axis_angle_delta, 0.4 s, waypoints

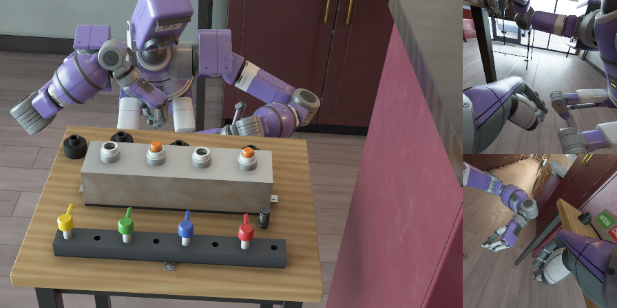R 474 0 776, 0 0 -100, 41 91 0, 5, tips 15 37 124, 24 57 125, 6 57 125, -10 40 66. L 357 137 607, -65 -15 -74, -23 97 0, 0, tips 16 -48 120, 25 -55 126, 5 -45 123, -10 -41 60. Base. Camera 1871 30 1789, -77 11 -63, 9 99 5

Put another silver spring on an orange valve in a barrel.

right position: 0.0 0.0 -0.7; rotation: -0.55 0.80 0.26 0.2; thumb: 0.0 0.0 0.0; index: 0.0 0.0 0.0; middle: 0.0 0.0 0.0; ring: 0.0 0.0 0.0
left position: 0.0 0.0 -0.7; rotation: 0.16 0.72 -0.68 0.1; thumb: -0.2 0.4 0.1; index: 0.0 0.1 0.0; middle: -0.1 -0.4 0.2; ring: 0.0 0.0 0.0
base: 0.0 0.0 0.0
